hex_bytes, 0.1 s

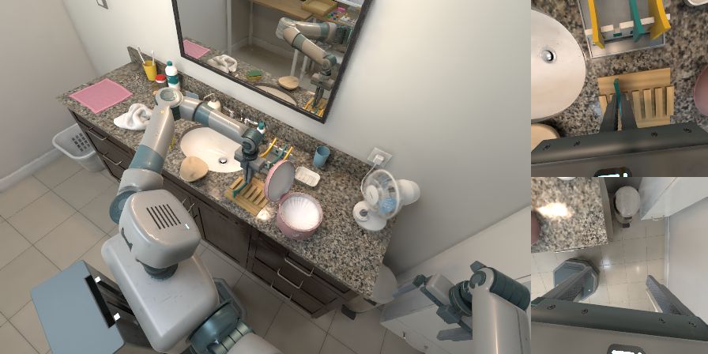R 502 731 114, 0 100 0, 67 0 -74, 128. L 15 939 689, 0 100 0, 83 0 -55, 7. Base. Camera 984, 8 80 60, 99 -10 0

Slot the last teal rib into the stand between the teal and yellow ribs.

8008008008008008000008227F670F800800800FFD800800800
